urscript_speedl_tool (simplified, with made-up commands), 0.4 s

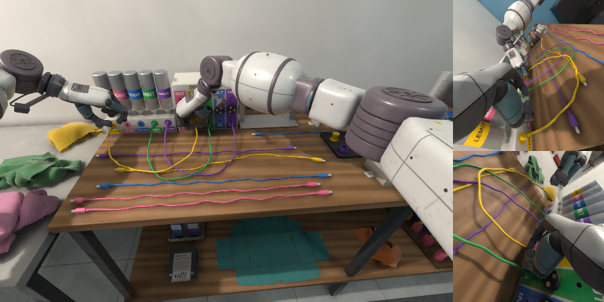R -118 418 682, 9 94 34, -99 11 -5, 0, tips 25 46 132, 28 65 134, 9 56 78. L -369 354 603, 19 94 29, -96 24 -15, 5, tips 24 -41 134, 26 -76 136, 8 -55 93. Base. Head -5 38. Camera 1248, 0 62 79, 100 0 0

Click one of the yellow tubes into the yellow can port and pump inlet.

right: speedl(in_tool([0.029, -0.005, -0.011, 0.00, 0.00, 0.00]), a=5)
right: rq_move(255)
right: set_thumb([-0.007, -0.050, 0.022])
right: set_index([-0.010, 0.051, 0.021])
right: set_middle([0.000, -0.001, 0.023])
left: speedl(in_tool([0.000, 0.000, 0.000, 0.00, 0.00, 0.00]), a=5)
left: rq_move(245)
left: set_thumb([0.000, 0.000, 0.000])
left: set_index([0.000, 0.000, 0.000])
left: set_middle([0.000, 0.000, 0.000])
set_base([0.001, 0.000, 0.002])
set_head([0.00, 0.00])
